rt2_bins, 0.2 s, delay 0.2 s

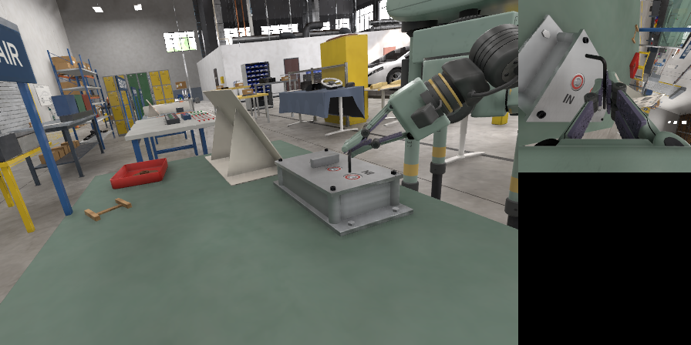R 600 -45 998, 33 -79 -52, 25 -46 85, 4. Base. Camera 1071 246 1139, -60 -74 -30, -75 65 -12

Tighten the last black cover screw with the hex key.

0 136 121 122 128 127 145 255 128 128 128
